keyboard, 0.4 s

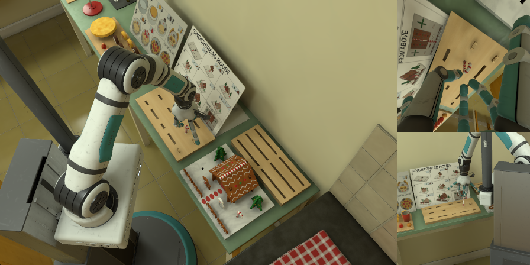R -131 1249 785, -8 99 8, -99 -7 -15, 21, tips 0 -19 146, 113 -37 129, 11 15 147, -11 15 147, -113 -36 129. Base. Camera 1370, -5 86 50, 100 6 0

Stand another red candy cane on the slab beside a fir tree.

> f32 q1 x1
